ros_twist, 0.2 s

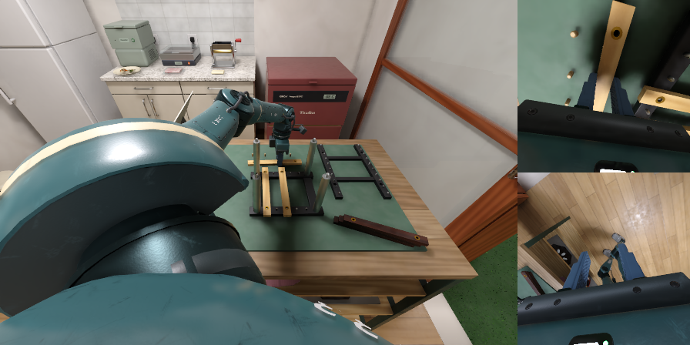R 388 -391 322, 0 1 -100, -73 -68 0, 46. L 501 575 27, 0 0 -100, -51 -86 0, 23. Base. Head 57 43. Camera 74 70 569, 40 62 -68, 84 -54 0

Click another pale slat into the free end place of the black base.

right_twist: {linear: {x: 0.000, y: 0.000, z: 0.000}, angular: {x: 0.00, y: 0.00, z: 0.00}}
right_gripper: {position: 0.046}
left_twist: {linear: {x: 0.010, y: -0.016, z: 0.187}, angular: {x: 0.00, y: 0.00, z: 0.14}}
left_gripper: {position: 0.000}
cmd_vel: {linear: {x: 0.000, y: 0.000}, angular: {z: 0.00}}
head: {pan: 0.00, tilt: 0.00}
